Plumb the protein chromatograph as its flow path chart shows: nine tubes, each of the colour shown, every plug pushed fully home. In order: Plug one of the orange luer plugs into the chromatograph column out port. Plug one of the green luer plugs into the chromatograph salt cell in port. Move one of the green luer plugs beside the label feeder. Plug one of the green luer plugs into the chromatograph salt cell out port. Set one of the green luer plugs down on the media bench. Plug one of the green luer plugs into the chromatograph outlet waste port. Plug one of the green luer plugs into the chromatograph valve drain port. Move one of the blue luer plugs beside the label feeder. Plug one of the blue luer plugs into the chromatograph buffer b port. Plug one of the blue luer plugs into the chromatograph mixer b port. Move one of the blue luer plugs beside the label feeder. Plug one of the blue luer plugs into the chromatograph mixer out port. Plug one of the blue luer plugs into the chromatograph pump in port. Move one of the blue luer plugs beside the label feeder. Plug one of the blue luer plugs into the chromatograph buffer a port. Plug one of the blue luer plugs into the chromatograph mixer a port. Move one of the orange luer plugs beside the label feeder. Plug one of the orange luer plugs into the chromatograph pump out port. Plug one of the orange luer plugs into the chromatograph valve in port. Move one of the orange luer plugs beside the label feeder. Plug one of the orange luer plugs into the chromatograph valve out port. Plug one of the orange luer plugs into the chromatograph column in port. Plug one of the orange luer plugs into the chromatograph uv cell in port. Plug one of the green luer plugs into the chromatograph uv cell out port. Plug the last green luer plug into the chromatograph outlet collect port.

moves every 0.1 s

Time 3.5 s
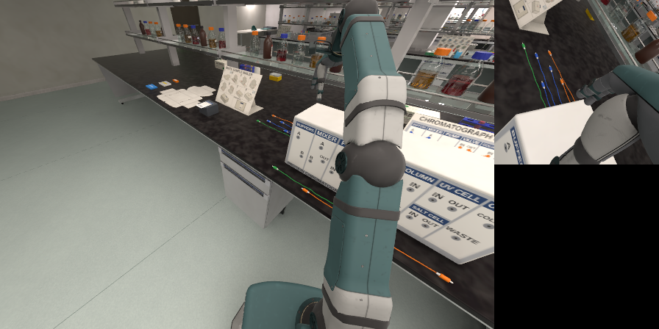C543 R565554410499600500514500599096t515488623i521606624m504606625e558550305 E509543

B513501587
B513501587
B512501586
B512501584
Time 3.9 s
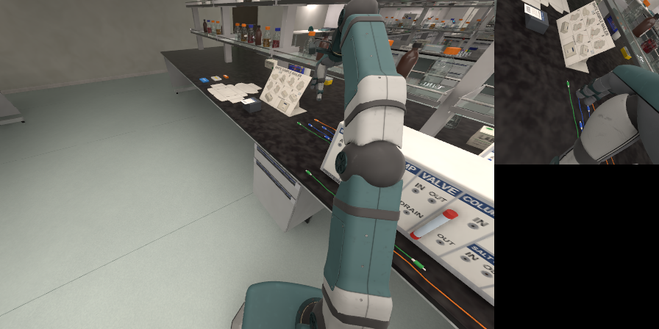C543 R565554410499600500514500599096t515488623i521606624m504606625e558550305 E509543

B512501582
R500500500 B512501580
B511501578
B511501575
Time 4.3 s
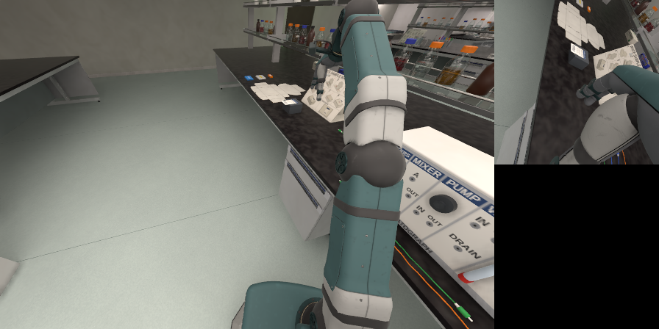C543 R565554410499600500514500599096t515488623i521606624m504606625e557550305 E509543

B511501571
B510501567
R500500500 B509501563
B508501559
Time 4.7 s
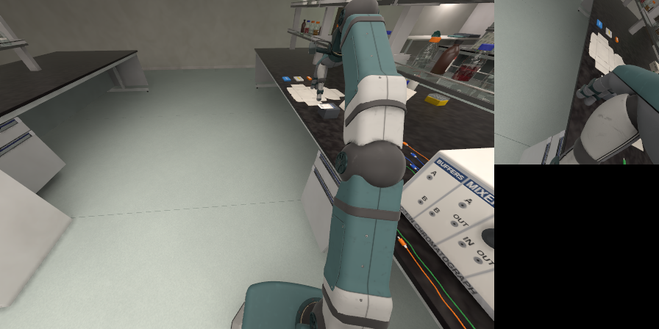C543 R565554410499600500514500599096t515488623i521606624m504606625e556550306 E509543

B508501554
B507501549
R501500500 B507501544
B506501538
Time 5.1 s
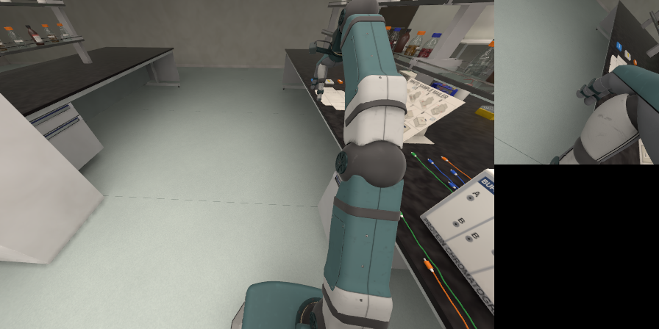C543 R565554410499600500514500599096t515488623i521606624m504606625e556550306 E509543

B505501533
B504501527
B503501521
B502501515
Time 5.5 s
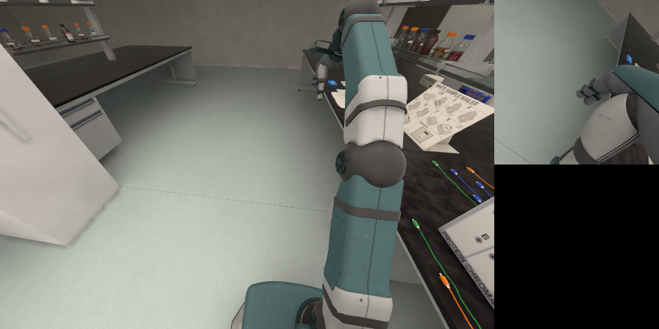C543 R565554410499600500514500599096t515488623i521606624m504606625e556550306 E509543

R501500500 B501501510
B499500504
B491500501
B477501500
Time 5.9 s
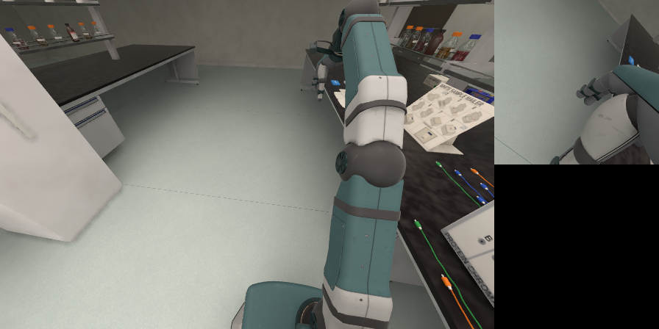C543 R566554410499600500514500599096t515488623i521606624m504606625e556550307 E509543

R500498497 B462500502
B450500506
B443500506
B441500504
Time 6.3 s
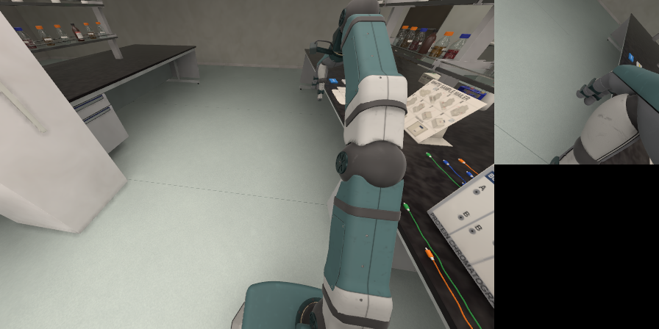C543 R566554410499600500514500599096t515488623i521606624m504606625e556550309 E509543

B443500504
B449499503
B460499503
B474499501
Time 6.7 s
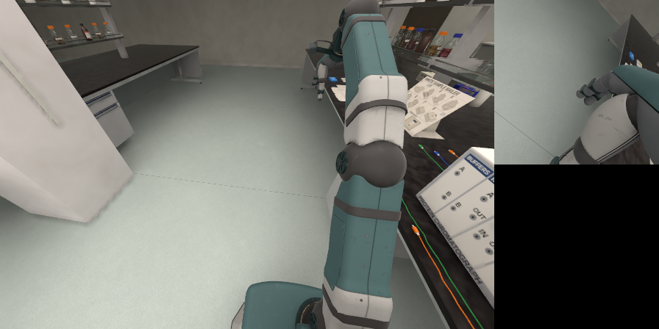C543 R566553410499600500514500599096t515488623i521606624m504606625e556550308 E509543

B488500500
hold
hold
hold
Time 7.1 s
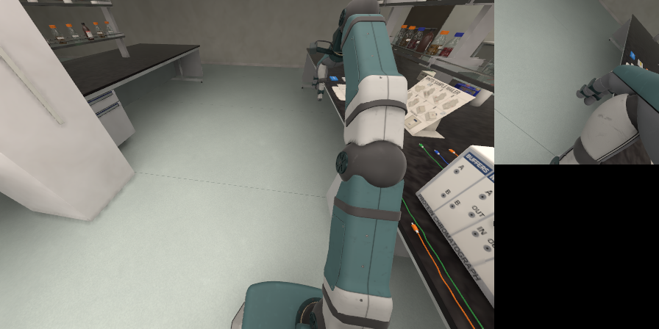C543 R566554410499600500514500599096t515488623i521606624m504606625e556550306 E509543

hold
hold
hold
hold
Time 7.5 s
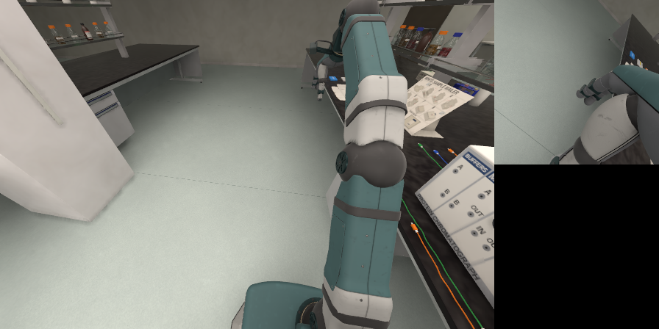C543 R566554410499600500514500599096t515488623i521606624m504606625e556550306 E509543

hold
E498500
E485500
E460501
E427503
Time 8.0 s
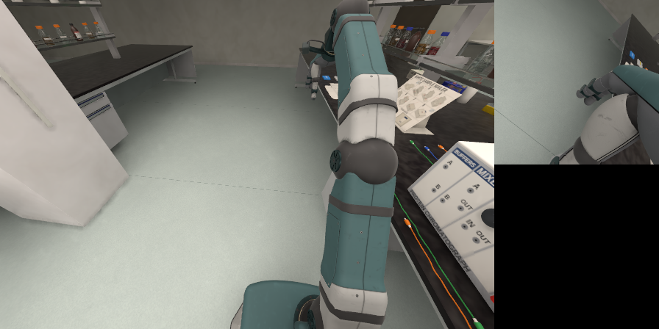C543 R556554413499600500509500600096t515488623i521606624m504606625e552550309 E506543

E395504
E369505
E352505
E346505
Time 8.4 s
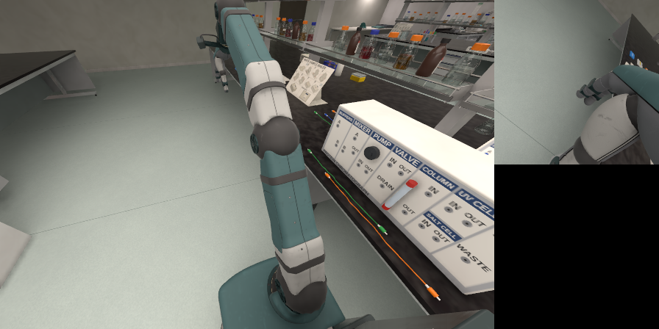C544 R462553417499600500460500592096t515488623i521606624m504606625e508549324 E477544

E350505
E366504
E390503
E423502
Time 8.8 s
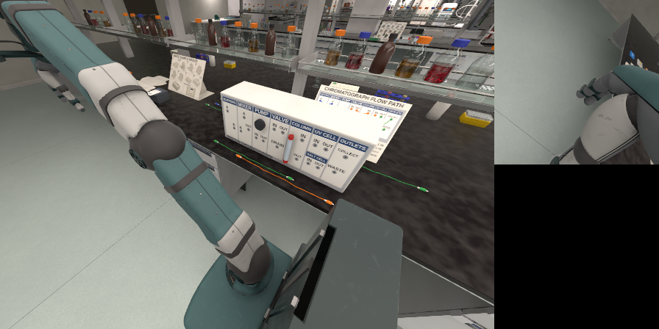C545 R365553362500600499415500553096t515488623i521606624m504606625e455549311 E443545

hold
hold
hold
hold
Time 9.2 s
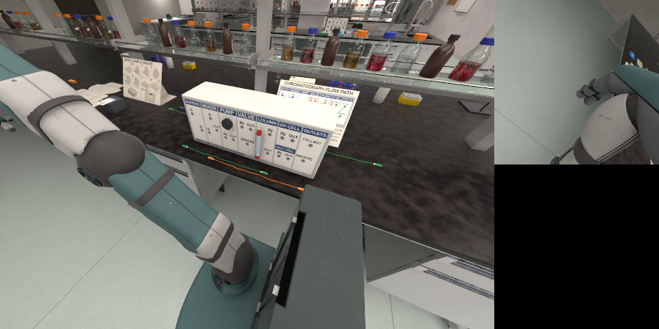C545 R347553340500600499408500540096t515488623i521606624m504606625e444549304 E434546

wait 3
R500499500
R500495500e500495500
R500490500e501489500
R500483500e501482500
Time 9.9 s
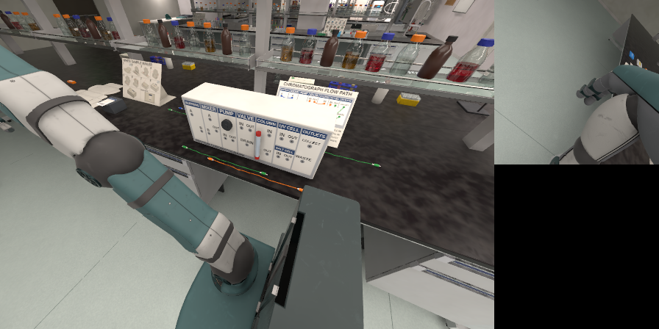C545 R347553340500600499408500540096t515488623i521606624m504606625e444549304 E434546

R500478500e499481501
R500474500e494483503
R500475500e494485503
R500478500e496483502
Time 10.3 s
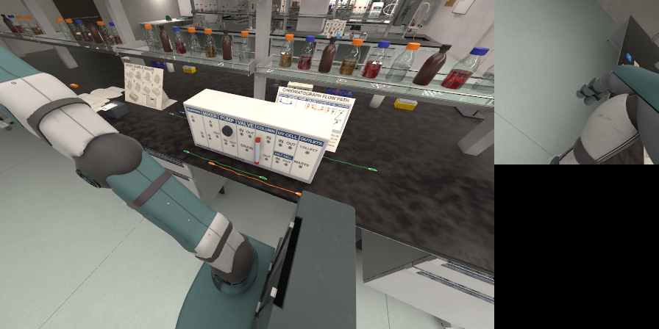C545 R347551340500600499408500540096t515488623i521606624m504606625e442550304 E434546

R500479500e498482501
R500480500e500480500
R500480501e500480500
R500481500e501478499
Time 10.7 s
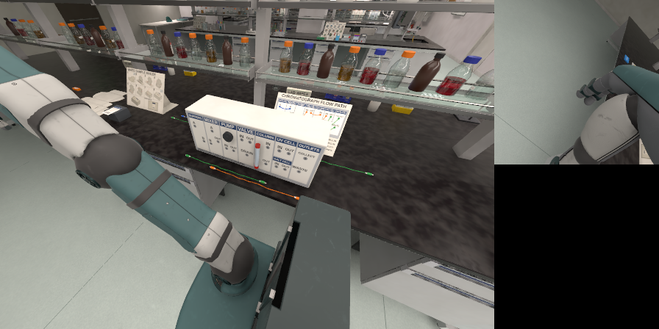C545 R347551340500600499408500540096t515488623i521606624m504606625e442551305 E434546

R500480500e501479500
R500479500e500479500
R500479500e500479500
R500479500e499480500
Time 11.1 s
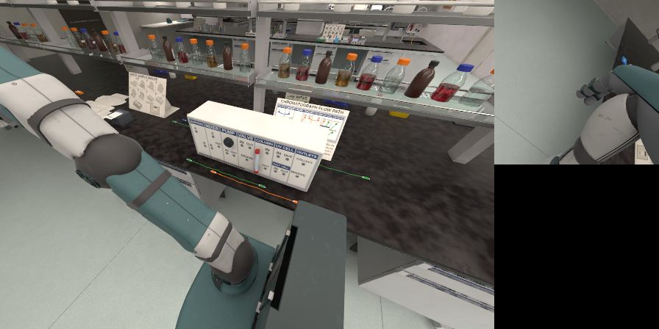C545 R347551340500600499408500540096t515488623i521606624m504606625e442551305 E434546

R500480500e501479500
R500480500e501479500
R500480500e500479500
R500481500e502478499
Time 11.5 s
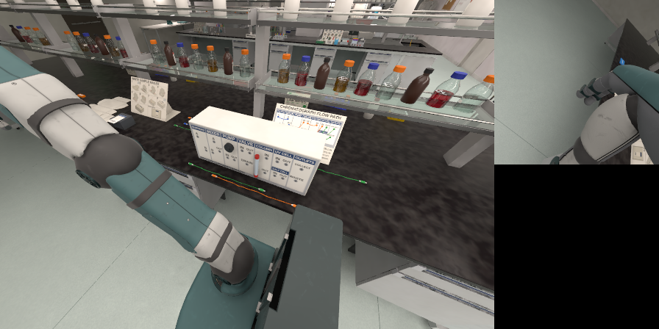C545 R347551340500600499408500540096t515488623i521606624m504606625e442551305 E434546

R500485500e506474497
R500490500e507478497
Re504489498
R500499501
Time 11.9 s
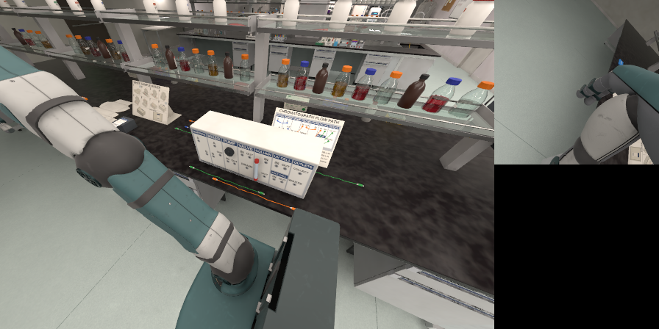C545 R347553340500600499408500540096t515488623i521606624m504606625e444549304 E434546

hold
hold
hold
Rm500497500
Ri498500500m500480498
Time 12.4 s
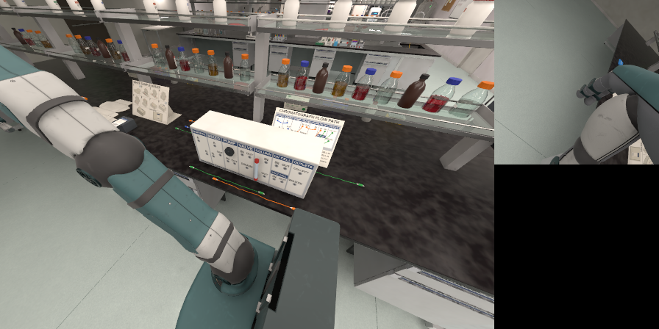C545 R347553340500600499408500540096t515488623i521606624m504606625e444549304 E434546

Ri496500500m500453483
Ri495500500m502444459
Rm502460454
Ri498500500m502483466
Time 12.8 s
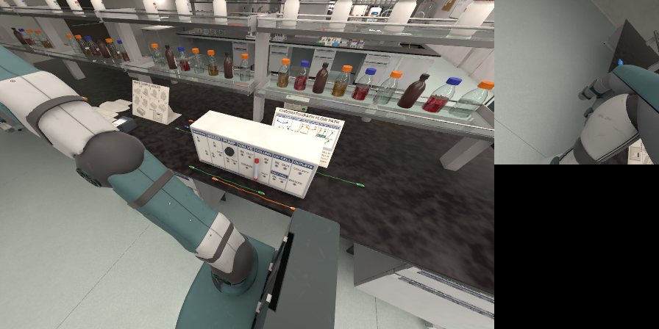C545 R347553340500600499408500540073t515488623i516605624m506547589e444549304 E434546

hold
Rm500499495
Rt500502501i499498501
R506506503499502501500t500512501i499489501
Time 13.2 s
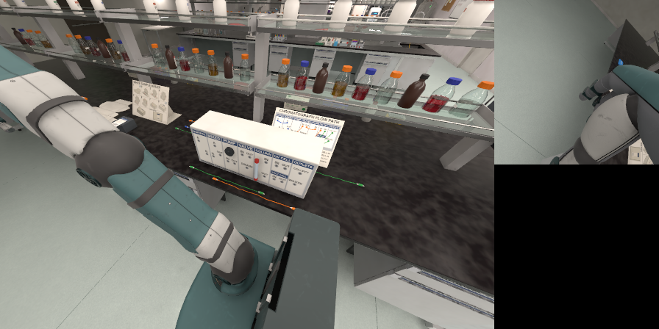C545 R347553340500600499408500540071t515488623i516605624m506543574e444549304 E434546

R515515507498505502500i500489501
R526523511498508503500t500512501i500486497
R533531515497511504500t500508499i500488489
R537536518497513504500t500504498i501486483
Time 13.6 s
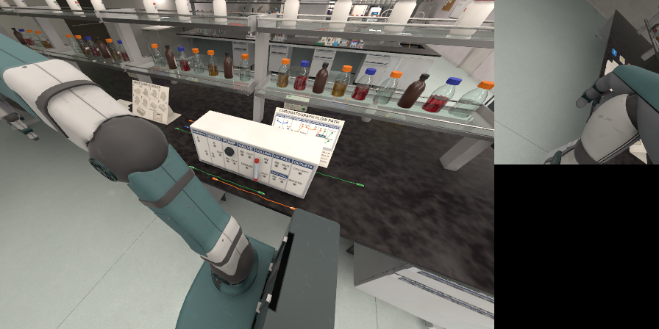C545 R356563344495600496413498550047t515502625i515586622m506543574e461538299 E434546

R539538519496513504500t500506493i501489486
R539538519497513504500t500510486i501490492
R539538519497514504500t500510484i501490498
R540539519496514504500t501510488i501495500
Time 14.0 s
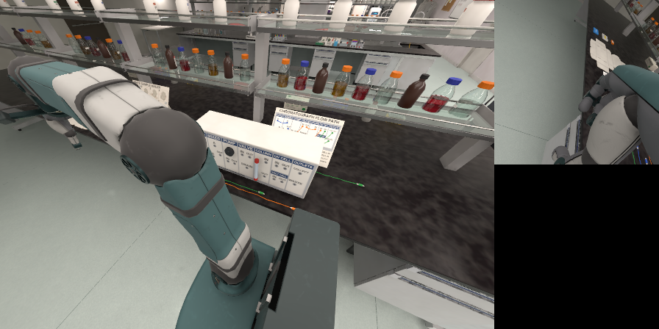C545 R371579352487599493425495566029t516513613i517572608m506543574e477533293 E434546

R540539519497514504500t501510494i501495500
R539538520497514504500t501510498i500496500
R539538520497515504500i500499500
R540538520497515505500t500503498i501495498m500500499
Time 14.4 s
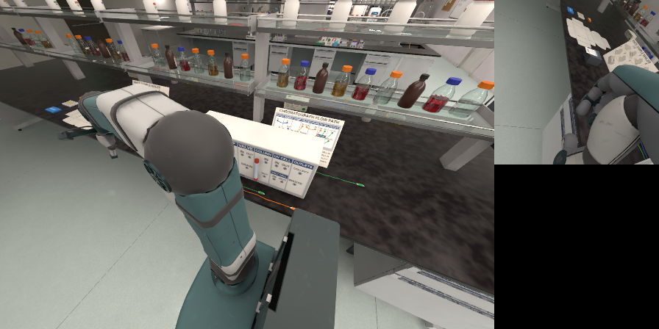C545 R387595359479597491441494581016t517524607i517567608m506543574e486532288 E434546

R540538519497515505500t500501499i500498500m500501500
R540538519498515505500t500501500
R540539520498515505500t501503501m500500501
R540538520498516505500t501505499i501495498m500500499
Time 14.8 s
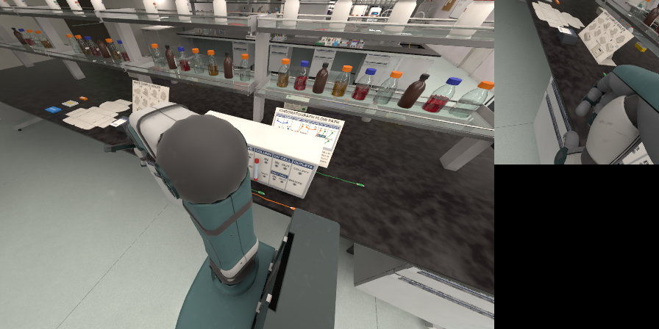C545 R403612367469595494462494592013t517526606i517566608m506544574e490531286 E434546

R541538519498516505500t501500500i500501500m501500500
R541539519498516505500t500501500i500501500m500500501
R541539519498516505500t500499501m500500501
R540539519499516506500
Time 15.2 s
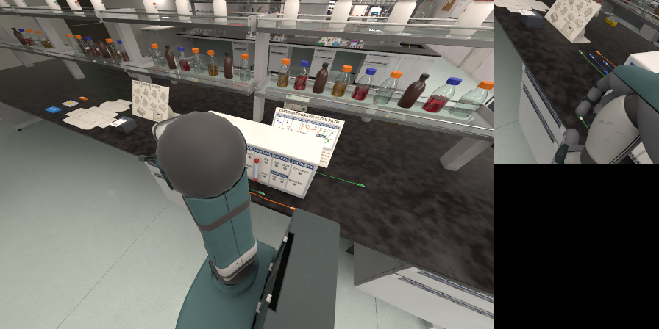C545 R419628374460592499485495599011t518528606i518565607m506543574e489531288 E434546

R541539519499517506500
R541539519499517506500
R541539519500516506500
R541539519500516506500
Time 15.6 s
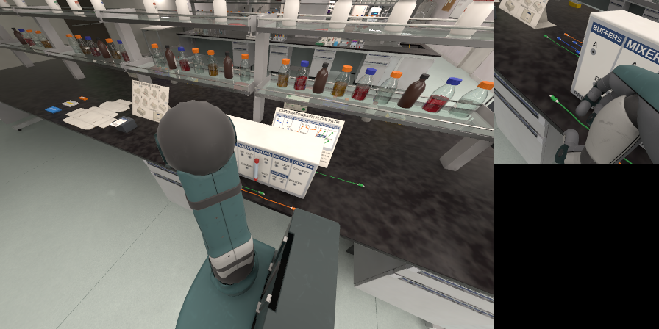C545 R433642381453588507507496600011t517528607i518566607m506543574e485533299 E434546

R540539519500516506500
R540540519500516506500
R539540520500516506500
R536542522500514505500
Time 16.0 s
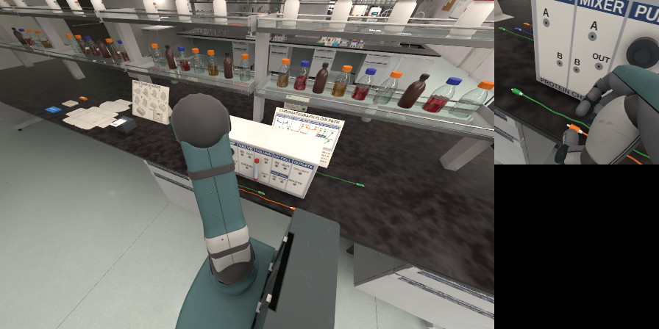C545 R450661390447583519533499594011t517528607i518566607m506543574e481539317 E434546

R532543524501512504500
R526542526501510503500
R521540527500508502500
R515534523500505501500
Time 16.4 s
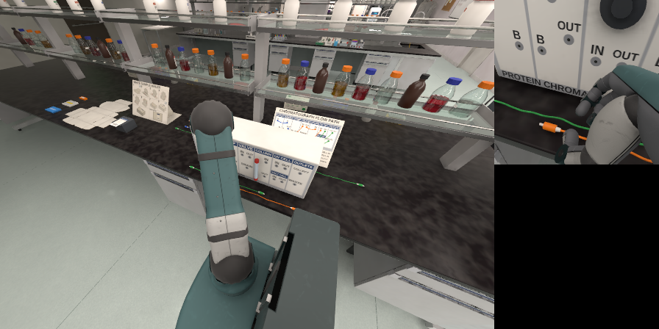C545 R460678400447580527546500589011t517528607i518566607m506543574e481552338 E434546

R509525518501503500500
R505514511
R503505505
R502501501
